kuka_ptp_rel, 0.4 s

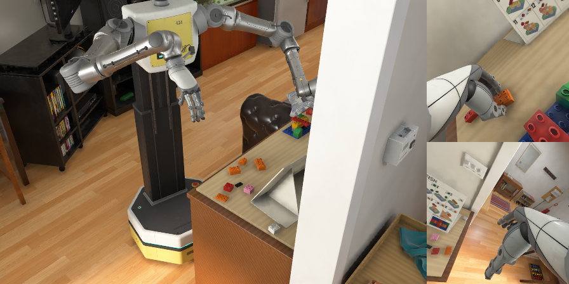R joints 71 59 -40 99 -117 91 -133, 660 -200 456, 0 0 -100, 100 0 0, 104, tips 9 -10 133, 25 112 135, 7 113 135, -11 113 131. L joints 20 72 -56 84 46 -20 39, 581 575 33, 0 0 -100, -100 3 0, 27, tips 15 -28 134, 25 -71 135, 7 -71 135, -11 -43 71. Torso joints 901. Base. Camera 1774 -792 1187, -70 43 -57, 53 85 -2

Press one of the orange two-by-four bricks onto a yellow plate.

R: PTP_REL {A1 -0.02, A2 0.04, A3 0.02, A4 0.06, A5 0.02, A6 0.00, A7 0.02}
L: PTP_REL {A1 -0.40, A2 3.44, A3 1.15, A4 4.55, A5 0.30, A6 -1.75, A7 1.50}
L: GRIP(10.5)
L: SET_thumb({thumb_x 2.2, thumb_y -17.1, thumb_z -8.3})
L: SET_index({index_x -0.8, index_y 10.6, index_z -3.8})
L: SET_middle({middle_x -1.0, middle_y 8.7, middle_z -4.0})
L: SET_ring({ring_x 0.0, ring_y -0.1, ring_z -2.4})
